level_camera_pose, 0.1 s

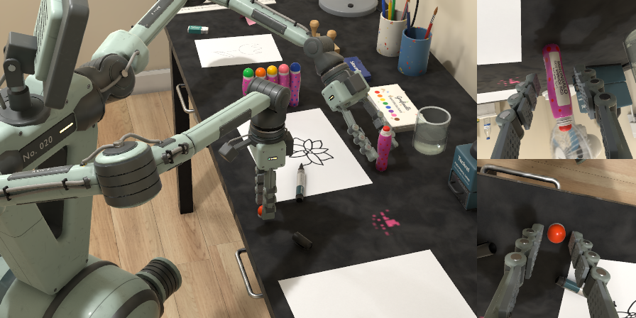R 53 987 1186, 0 100 0, -22 0 98, 36. L 295 965 1344, 50 62 -60, 77 -1 63, 47. Camera 1017, 0 60 80, 100 0 0
R513747547500600500478500598036 L574741586550562440577499563047

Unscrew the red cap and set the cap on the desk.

R513739546500600499478501598053 L570736591551562440577499563060
